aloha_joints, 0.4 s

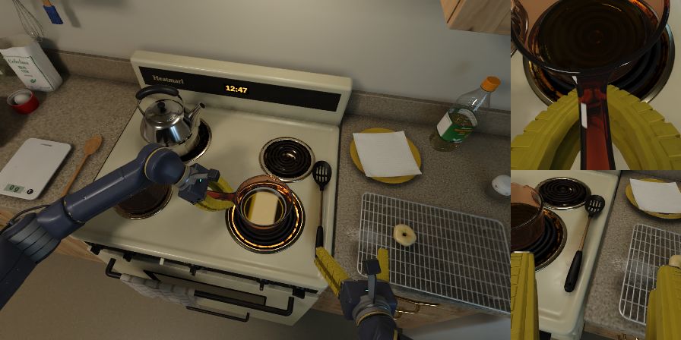R joints 52 29 -44 96 -149 65 -9, 771 -91 140, 68 54 -50, 62 -78 0, 110. L joints 48 40 -39 84 -123 80 -57, 725 248 42, 37 -59 -72, -84 -54 0, 0. Camera 467 -62 816, 42 35 -83, 64 -77 0
[0.841, 0.693, -0.674, 1.464, -2.151, 1.397, -0.991, 0.00, 0.905, 0.500, -0.764, 1.680, -2.605, 1.128, -0.154, 1.00]

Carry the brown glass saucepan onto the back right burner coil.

[0.845, 0.696, -0.673, 1.470, -2.149, 1.401, -0.987, 0.00, 0.905, 0.501, -0.764, 1.681, -2.605, 1.128, -0.154, 1.00]
